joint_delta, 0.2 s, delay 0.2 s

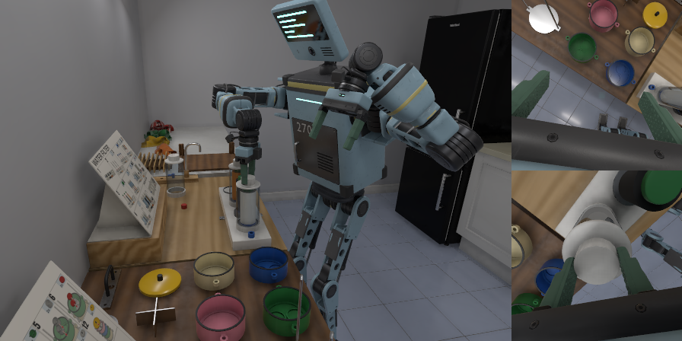R joints 106 8 -98 93 -87 82 -40, 416 33 237, 1 1 -100, -83 -56 -1, 49. L joints 80 71 -27 122 -93 110 -138, 395 391 456, 44 -1 -90, 0 -100 1, 110. Torso joints 501. Base. Camera 984 965 654, -51 -79 -33, -84 54 1

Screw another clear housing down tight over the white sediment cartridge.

R505495494498500500974494 L500500500499500500499500 B500500500
